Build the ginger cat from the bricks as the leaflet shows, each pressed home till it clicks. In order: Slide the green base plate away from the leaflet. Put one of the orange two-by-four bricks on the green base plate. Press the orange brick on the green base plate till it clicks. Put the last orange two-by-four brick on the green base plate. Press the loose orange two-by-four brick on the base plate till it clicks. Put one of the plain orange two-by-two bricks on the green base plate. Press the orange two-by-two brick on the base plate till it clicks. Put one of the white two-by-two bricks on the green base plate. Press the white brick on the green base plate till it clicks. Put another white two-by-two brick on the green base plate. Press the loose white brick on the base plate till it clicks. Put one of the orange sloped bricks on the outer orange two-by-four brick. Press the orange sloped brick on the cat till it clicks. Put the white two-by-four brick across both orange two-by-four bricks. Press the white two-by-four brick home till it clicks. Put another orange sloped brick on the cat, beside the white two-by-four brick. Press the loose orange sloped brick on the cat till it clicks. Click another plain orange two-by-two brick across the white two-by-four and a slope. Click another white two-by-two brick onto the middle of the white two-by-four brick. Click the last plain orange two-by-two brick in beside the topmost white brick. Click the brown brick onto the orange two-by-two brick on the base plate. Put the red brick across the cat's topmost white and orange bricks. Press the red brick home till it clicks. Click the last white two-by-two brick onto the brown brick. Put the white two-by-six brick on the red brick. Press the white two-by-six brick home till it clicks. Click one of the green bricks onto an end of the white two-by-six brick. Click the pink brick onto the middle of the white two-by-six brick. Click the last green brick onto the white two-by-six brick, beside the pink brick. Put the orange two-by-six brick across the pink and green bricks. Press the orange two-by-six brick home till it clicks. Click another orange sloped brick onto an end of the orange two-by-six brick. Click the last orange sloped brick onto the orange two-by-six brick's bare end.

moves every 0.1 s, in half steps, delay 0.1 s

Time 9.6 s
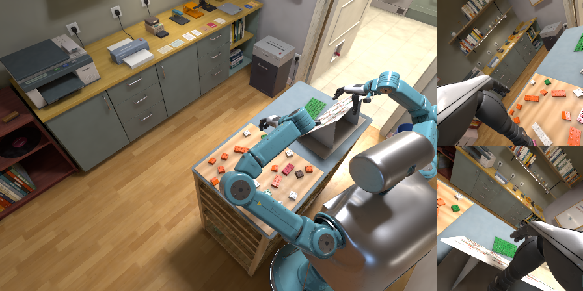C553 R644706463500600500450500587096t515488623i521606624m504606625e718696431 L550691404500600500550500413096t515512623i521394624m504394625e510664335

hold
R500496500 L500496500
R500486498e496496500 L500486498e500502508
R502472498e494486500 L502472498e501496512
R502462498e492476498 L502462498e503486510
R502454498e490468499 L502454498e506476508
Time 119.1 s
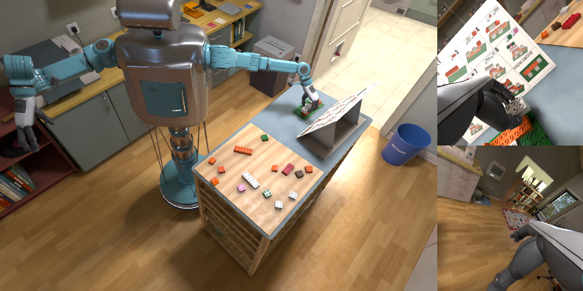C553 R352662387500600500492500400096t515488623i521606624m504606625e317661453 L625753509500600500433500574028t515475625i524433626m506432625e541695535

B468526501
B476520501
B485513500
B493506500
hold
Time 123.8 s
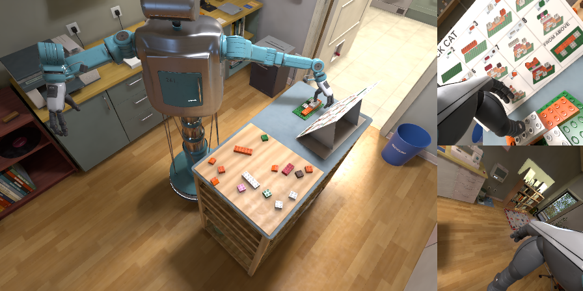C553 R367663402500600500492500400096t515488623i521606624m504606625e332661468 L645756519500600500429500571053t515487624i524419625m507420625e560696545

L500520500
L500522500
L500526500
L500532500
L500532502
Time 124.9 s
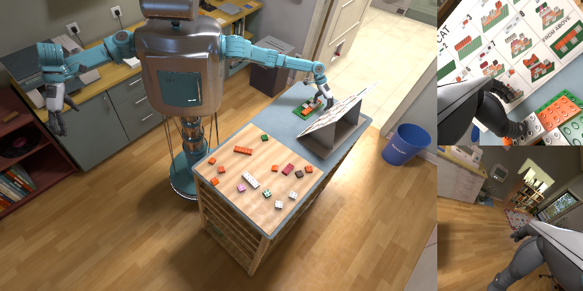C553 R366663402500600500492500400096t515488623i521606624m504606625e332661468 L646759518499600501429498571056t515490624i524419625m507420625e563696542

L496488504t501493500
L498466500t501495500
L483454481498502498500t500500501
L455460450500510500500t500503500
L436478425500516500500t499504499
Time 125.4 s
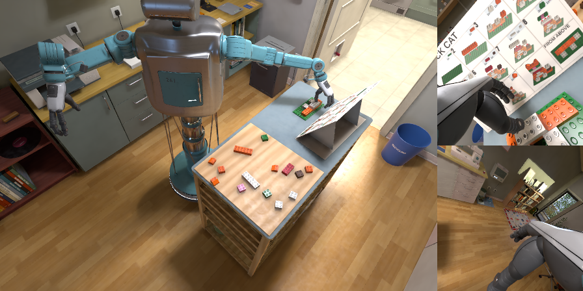C553 R367663402500600500492500400096t515488623i521606624m504606625e332661468 L644753517500600500430499571048t516483625i524419625m506420625e560695546

L427492416498520500500
L425498412498522500500t500502500
L423500412498522500500
L421502414500522502500
L420502418500524502500
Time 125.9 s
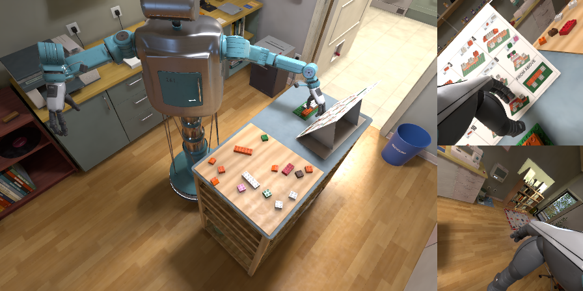C553 R367663402500600500492500400096t515488623i521606624m504606625e332661468 L626750496501600500443500582053t515487624i524419625m506420625e551698550

L420500420498524500500
L416502422498524500500
L414502424500524502500
L412500427500526502500
L410500431500526502500
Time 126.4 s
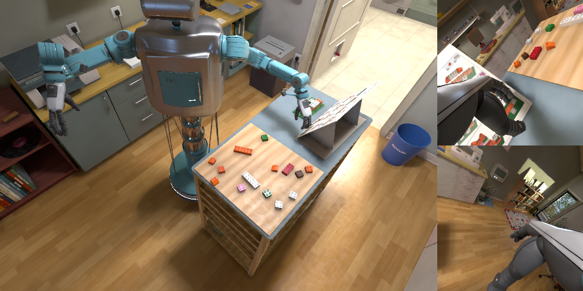C553 R367663402500600500492500400096t515488623i521606624m504606625e332661468 L603750475500600501462500593053t515487625i524419625m506420625e548702550

L408502433498526500500
L404502435498526500500
L403502439500526502500
L401502441500526502500
L401502445500526500500
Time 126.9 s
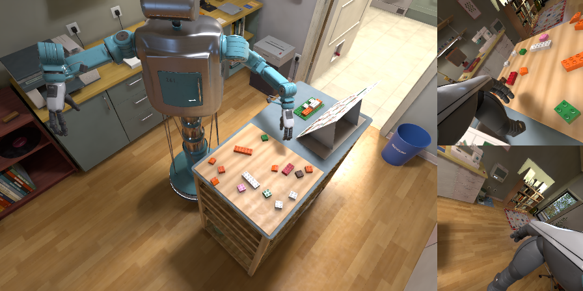C553 R367663402500600500492500400096t515488623i521606624m504606625e332661468 L578751457500600500485500599053t515487625i524419625m506420625e547706546

L399502449500526500500
L395502451500526502500
L393502454498526502500e492532462
L394502458498524502500e488534459
L394502462500524502500e488532457
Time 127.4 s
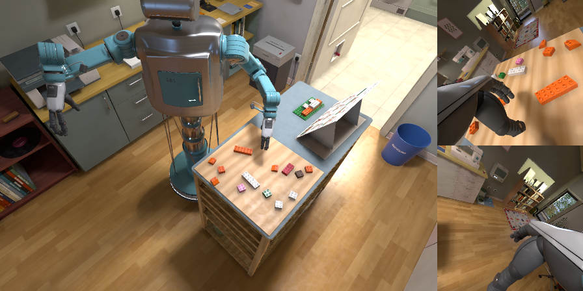C553 R367663402500600500492500400096t515488623i521606624m504606625e332661468 L551751443500600500509500600053t515487625i524419625m506420625e547713537

L392502464500524500500
L390502468500524500500
L388502470500524502500
L388502474500524502500
L389504476500524502500
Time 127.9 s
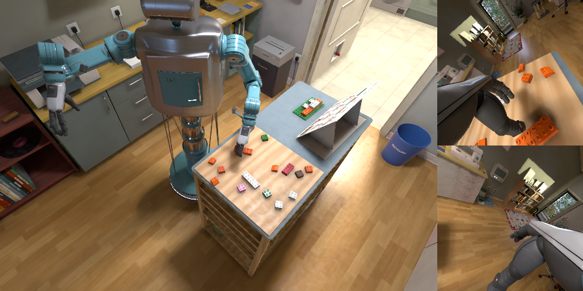C553 R367663402500600500492500400096t515488623i521606624m504606625e332661468 L522752434500600500531500595053t515487625i524419625m506420625e543721525

L389506478500522502500e453530450
L389508478500520500500e445528451
L407514483498518500500e454520462
L437524489500514502500e483508479
L470526496500508502500e503500488
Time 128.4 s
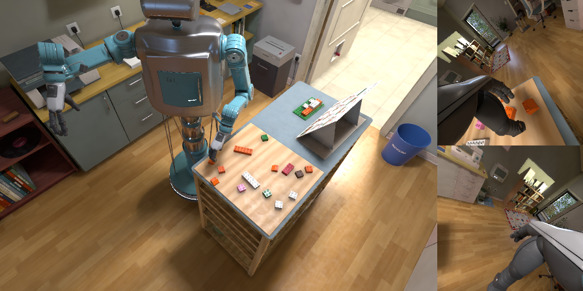C553 R367663402500600500492500400096t515488623i521606624m504606625e332661468 L493754428501600500548499588053t515487625i524419625m506420625e531728512

L490514499e510498495
L498504500e504500500
hold
hold
L500518500t500497500i500503500m500503500
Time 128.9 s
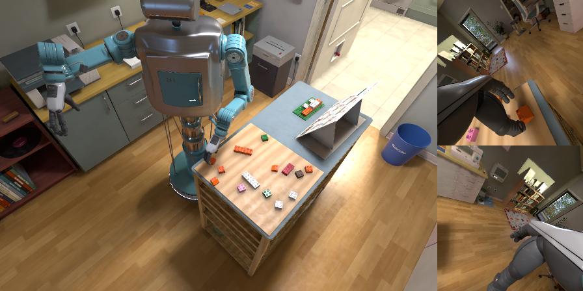C553 R367663402500600500492500400096t515488623i521606624m504606625e332661468 L489757428500600500551500586053t515487625i524419625m506420625e532729510

L500536502t500495500i500505500m500505500
L500542504t500495500m500505500
L500536502t500495500i500505500m500505500
L500526500t500496500i500505500m500505500
L500516500t500496500m500505500
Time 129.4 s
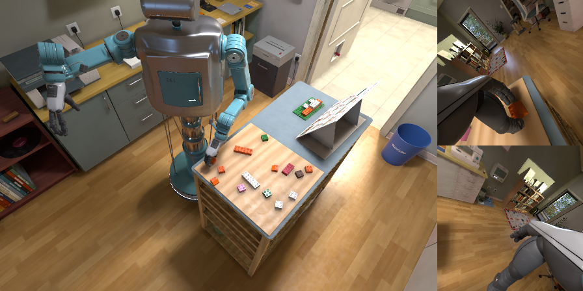C553 R367663402500600500492500400096t515488623i521606624m504606625e332661468 L489766428500600500551500586041t515481625i524425625m506426625e532728512

Lt500496500i500504500m500505500
Lt500495500i500504500m500505500
Lt500495500i500504500m500505500
Lt500495500i500504500m500505500
Lt499500500i500504501m500499500
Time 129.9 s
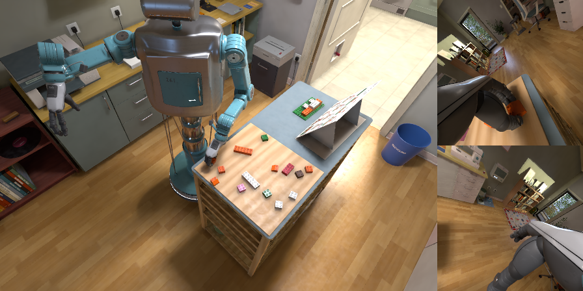C553 R367663402500600500492500400096t515488623i521606624m504606625e332661468 L489767428500600500551500586030t516476625i524432625m506433626e532728513

L500498500t500496499i499500500m500502499
L500480500t500491498i499501499m500504498
L506460500500498500500t501489498i499502499
L532446504500492500500i500504499m500505499
L565446513500488500500
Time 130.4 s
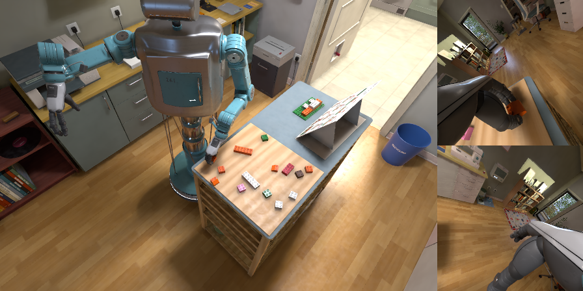C553 R367663402500600500492500400096t515488623i521606624m504606625e332661468 L490761428500600500550500586028t516475625i524432625m507433625e532728512

L589464519500484500500
L603484521500480500500m499506498e541474548
L607496524500476500500
L608498526500476500500
L608498528500476498500
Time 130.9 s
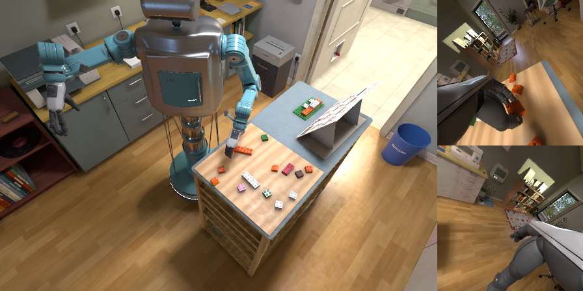C553 R367663402500600500492500400096t515488623i521606624m504606625e332661468 L515755434499600500534500594028t516475625i524432625m506433626e542722522

L608498532500476498500
L606498536500476498500e515464555
L604498539500476500500e507466552
L602498543502474500500
L601498547502474498500
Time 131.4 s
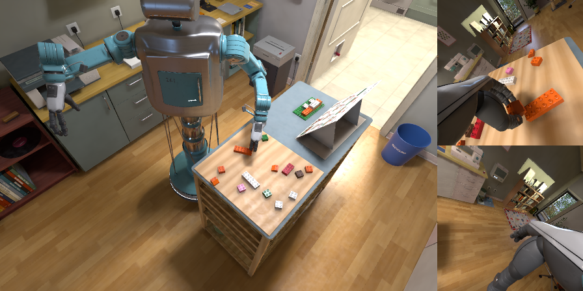C553 R367663402500600500492500400096t515488623i521606624m504606625e332661468 L544754443499600500513500599028t516475625i524432625m506433626e548712537

L601498549500474498500
L599498551500474500500
L597498555500472500500
L593498559500472498500
L591500563500474498500e486478529
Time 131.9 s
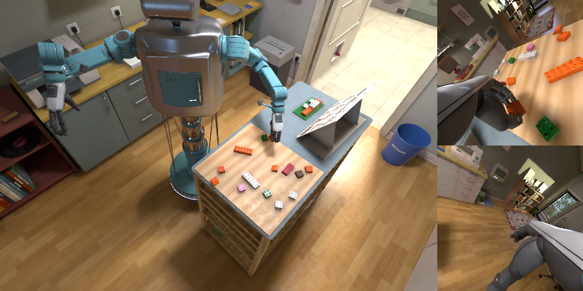C553 R367663402500600500492500400096t515488623i521606624m504606625e332661468 L570753456499600500488500599028t516475625i524432625m506433626e549703548

L590500565500474498500e473498517
L590498567500474500500e472506509
L586498570502474500500e472514501
L582500574502474498500e482508503
L580500576500476498500e492496508
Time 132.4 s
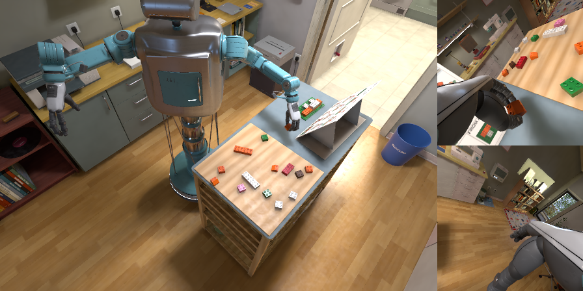C553 R367663402500600500492500400096t515488623i521606624m504606625e332661468 L594753474499600500465500594028t516475625i524432625m506433626e543702553

L580500580500476500500
L576500580502476500500
L574500582502476498500
L573498584502478498500e502506494
L569500588500478500500e503512488
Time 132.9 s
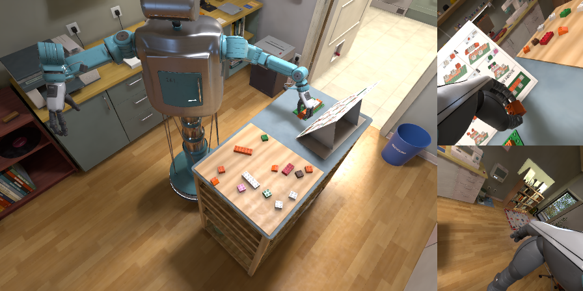C553 R367663402500600500492500400096t515488623i521606624m504606625e332661468 L614753496500600500445500584028t516475625i524432625m506433626e543699555

L565504587500478500500
L558516577502484498500
L549526561502490498500
L530536538
L515536515
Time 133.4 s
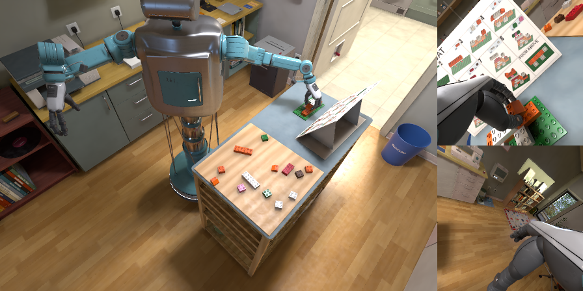C553 R367663402500600500492500400096t515488623i521606624m504606625e332661468 L629756516500600500434500575028t516475625i524432625m506433626e547699552

L504524504
Lt499492498m500505498
hold
hold
L502502502500504500500
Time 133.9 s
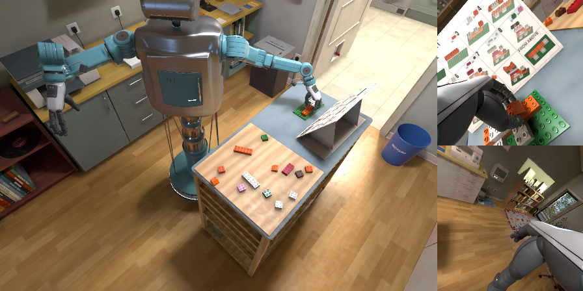C553 R367663402500600500492500400096t515488623i521606624m504606625e332661468 L631761517500600500434500575028t515475625i524432625m506433625e548701550

L504502506500510500500
L502502504
L500502502
L500504500
L500506500
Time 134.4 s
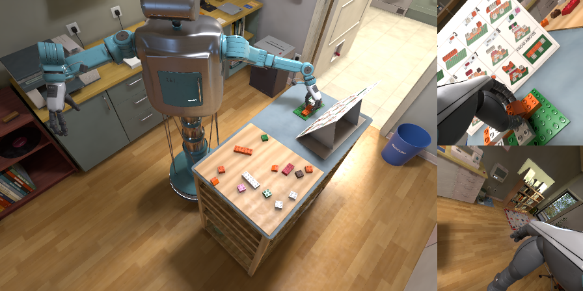C553 R367663402500600500492500400096t515488623i521606624m504606625e332661468 L631761517500600500437500578028t515475625i524432625m506433625e549701550

hold
L500504500t501491498
L500506500
L500506500
L500506500
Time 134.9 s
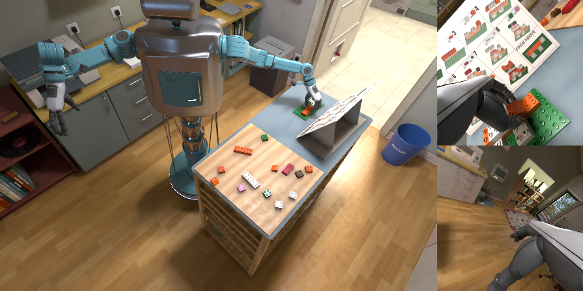C553 R367663402500600500492500400096t515488623i521606624m504606625e332661468 L631762517500600500437500578028t515475624i524432625m506433625e549701549

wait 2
L500502500t500495499i500502499m500502499
L500498500t500499500i500500501m500500501
Lt500501500i500499500m500499500
L500498500t500502500i500498500m500498500
L500492500t500502500i500498500
L500480500t500503500i500497500m500497500
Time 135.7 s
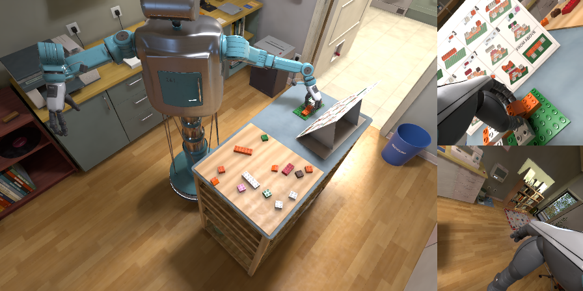C553 R367663402500600500492500400096t515488623i521606624m504606625e332661468 L631762517500600500437500578031t515477625i524431625m506432625e549701549

L502468498t500507500i500492500m500491500
L506462492t500508500i500490500m500489500
L517472473
L526490459
L522502465
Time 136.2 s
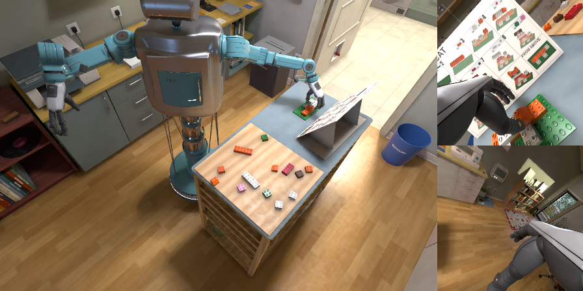C553 R367663402500600500492500400096t515488623i521606624m504606625e332661468 L633755515500600500437500578050t515485625i524421625m506421625e551698551

L513510481
L504516494
L502518498
L500520500
L502522498
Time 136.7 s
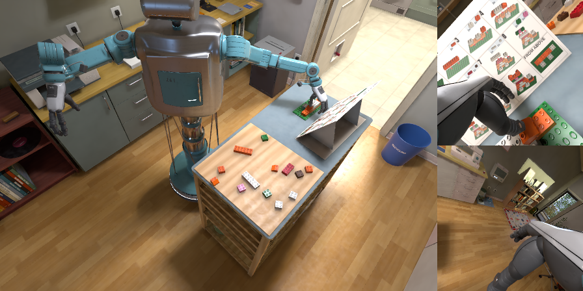C553 R367663402500600500492500400096t515488623i521606624m504606625e332661468 L636757510500600500437500578052t515486625i524420625m506420625e555699547

L500524500
L500528500
L500526502
hold
Lt501496500
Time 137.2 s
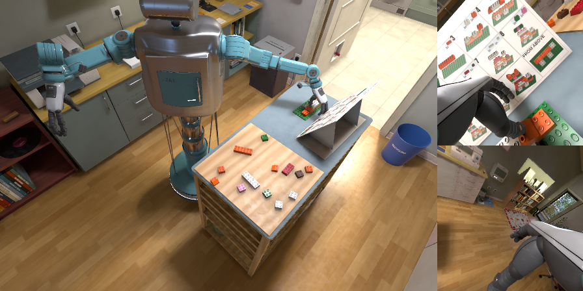C553 R366663402500600500492500400096t515488623i521606624m504606625e332661468 L636759509500600501437499578055t514490624i524420625m506420625e556700545

Lt501495500
Lt501494500
L498518504
L496504506t501494501
L496488504t501494501
L498468502
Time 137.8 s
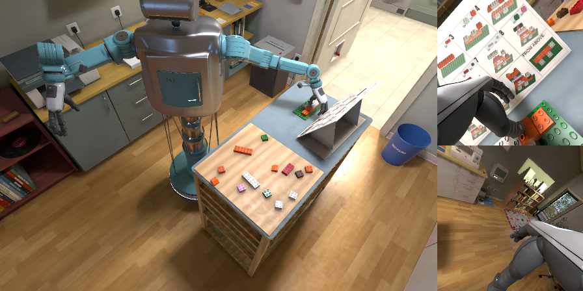C553 R367663402500600500492500400096t515488623i521606624m504606625e332661468 L636759510499600502437498578053t515487624i524420625m506420625e556699546

L479460489496496498500t500499500
L444466471498490500500t500503500
L418480456500484500500
L407492447500480500500
L407500439500478500500e428536506
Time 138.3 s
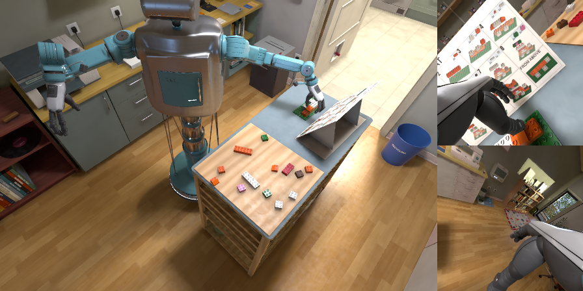C553 R367663402500600500492500400096t515488623i521606624m504606625e332661468 L626751505500600501432500573051t516485625i524420625m506420625e546699553

L410502433498478500500e435546487
L416500426498476502500e442550473
L422500420500474502500e454554458
L433502413500474500500e467558442
L445502407500474500500
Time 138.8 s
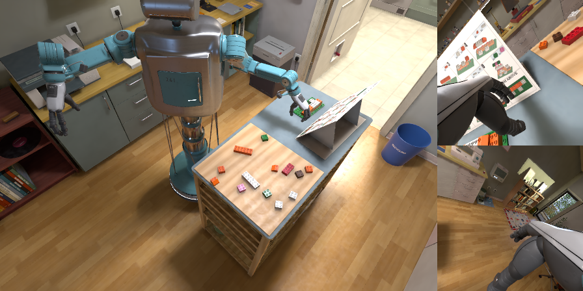C553 R367663402500600500492500400096t515488623i521606624m504606625e332661468 L603751486500600500418500557052t516486625i524420625m506420625e530711548

L459502400500474500500
L470502395500472500500e526540421
L486502391500472500500e560520431
L500504392500474500500e570514418
L514504393500474500500e553518395
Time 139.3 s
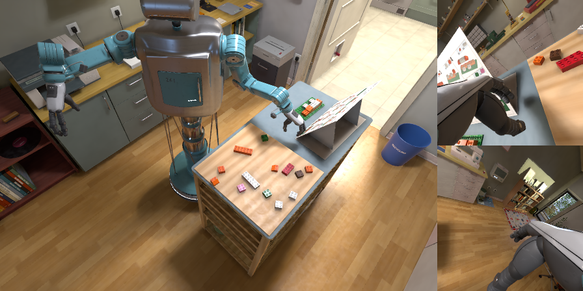C553 R367663402500600500492500400096t515488623i521606624m504606625e332661468 L592752460500600500406500535052t516486625i524420625m506420625e533723528

L524502393500474500500e540516380
L534502394500476500500
L543502398500476500500
L547504403498476500500
L551508405498478498500
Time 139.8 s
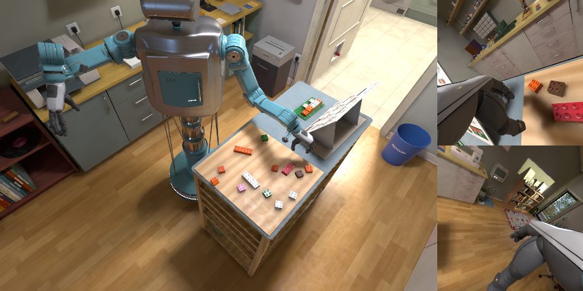C553 R367663402500600500492500400096t515488623i521606624m504606625e332661468 L599753431500600501401499512052t516486625i524420625m506420625e544725497

L544516424500482498500
L528526452500488500500
L513526477498494500500
L504514492
hold
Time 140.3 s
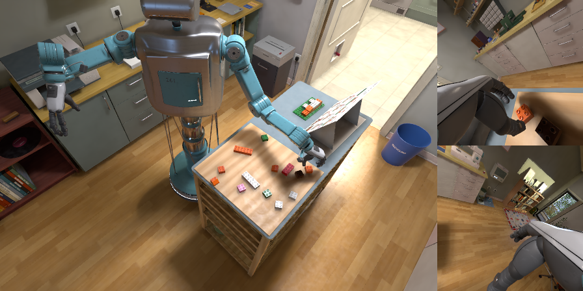C553 R367663402500600500492500400096t515488623i521606624m504606625e332661468 L609757415500600501400500497052t516486625i524420625m506420625e548720477

hold
hold
L500518502t500497500i500503500m500503500
L500536500t500495500i500505500m500505500
L498542500500498500500i500505500m500505500
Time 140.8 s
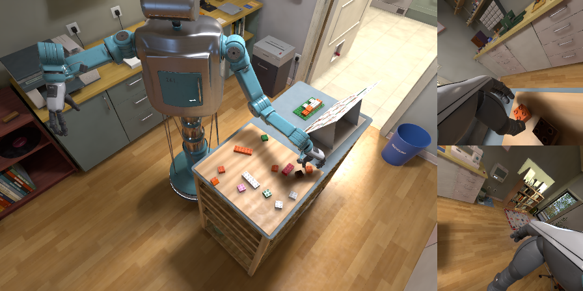C553 R367663402500600500492500400096t515488623i521606624m504606625e332661468 L609760415500600500400500497049t516485625i524421626m506421625e548720477

L498534500t499495500i500505500m500505500
L500524500t499495500i500506500m500505500
L500516500t500495500i500506500m500505500
L500508500t500495500i500506500m500505500
Lt500495500i500506500m500505500
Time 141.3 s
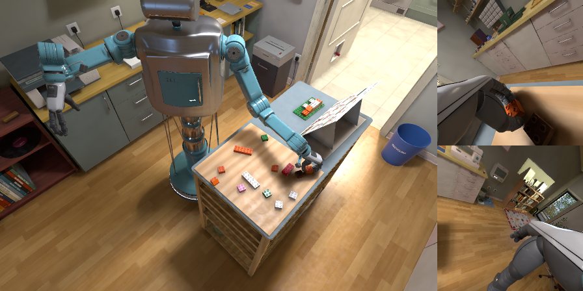C553 R367663402500600500492500400096t515488623i521606624m504606625e332661468 L609767414500600500400500496033t515477625i524430626m506429625e547721477

Lt500494500i500506500m500505500
Lt500498500i500502500m500501500
Lt501494498i499502499m500502499
L500498500t501490497i499504498m500503498
L500480500
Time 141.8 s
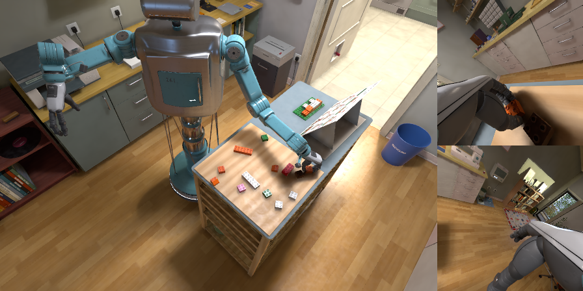C553 R367663402500600500492500400096t515488623i521606624m504606625e332661468 L609767415500600500400500496029t515476625i524433626m506432626e546721477

L496458502i499506499m500504499
L475442513e499506520
L448440531
L427456550
L417476564
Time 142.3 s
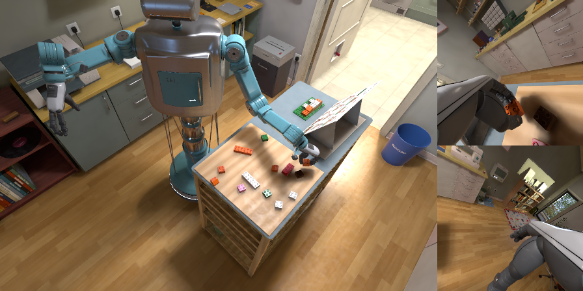C553 R367663402500600500492500400096t515488623i521606624m504606625e332661468 L601755419500600500400500497028t515475624i524433626m506432625e545722481

L420486578
L433488588
L453488601
L474490608e473502600
L496490610e483492601
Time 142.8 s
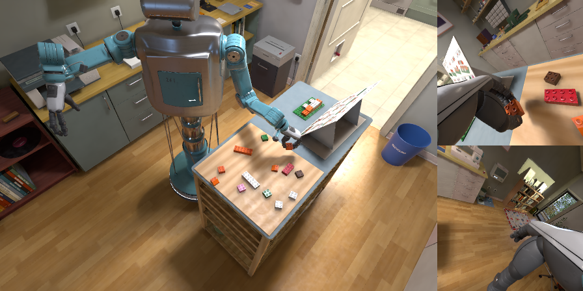C553 R367663402500600500492500400096t515488623i521606624m504606625e332661468 L584751442500600499400500497028t515475624i524433626m506432625e534729502

L516492611502502500500e500478608
L534496608502510500500e527454629
L546496604500520500500e548424644
L555496597500526502500e541410636
L561496593500530502500e518412611
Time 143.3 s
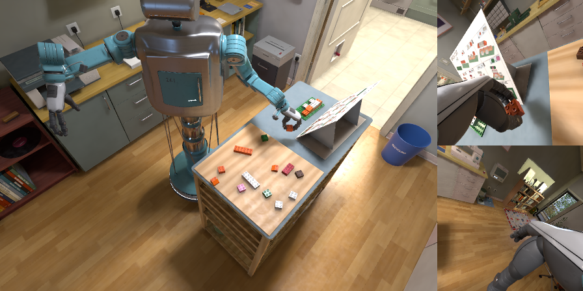C553 R367663402500600500492500400096t515488623i521606624m504606625e332661468 L592750470500600500400500507028t515475624i524433626m506432625e537719534

L565498591500532500500e501422588
L569500588500534500500e496432568
L573500586500536500500e505430556
L577498584500536500500e512438541
L578498582500534500500e515460521
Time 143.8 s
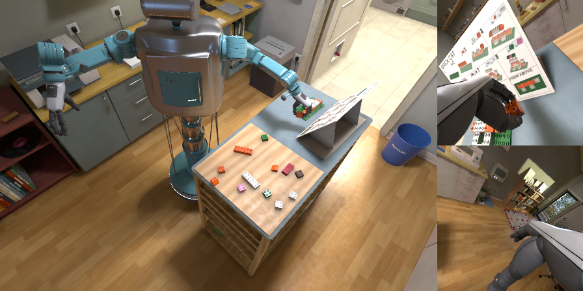C553 R367663402500600500492500400096t515488623i521606624m504606625e332661468 L610749494499600501407499537028t515475624i524433626m506432625e540698557

L580500580500534500500e516484503
L580500580500534498500e523502489
L578500580500534498500e533514474
L578500582500532500500e546518462
L576504578500530500500e564504457
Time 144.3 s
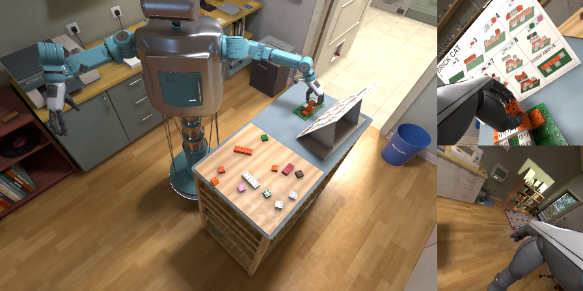C553 R367663402500600500492500400096t515488623i521606624m504606625e332661468 L631749515500600500423500563028t515475624i524433626m506432625e546694557

L570514572500524500500
L559524563502516498500
L536534538502508498500
L511538515
L500526504
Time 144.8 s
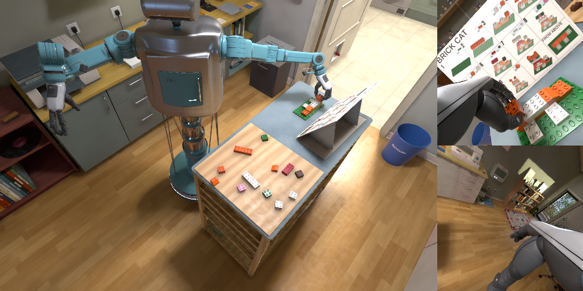C553 R367663402500600500492500400096t515488623i521606624m504606625e332661468 L646754530500600499434501575028t515475624i524433626m506432625e562693545

hold
hold
hold
L498502500
L498504500
L500506500500498500500
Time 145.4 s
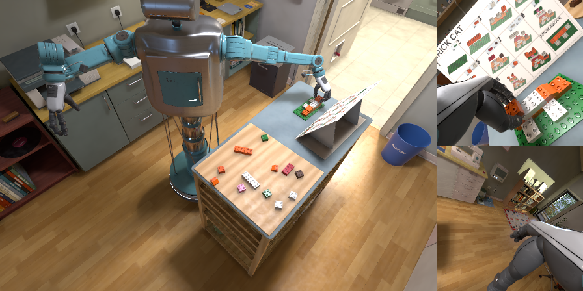C553 R367663402500600500492500400096t515488623i521606624m504606625e332661468 L645757530500600500433500575028t515475624i524433626m506432625e563694544

L500506500
L500506498
hold
L500506500
hold
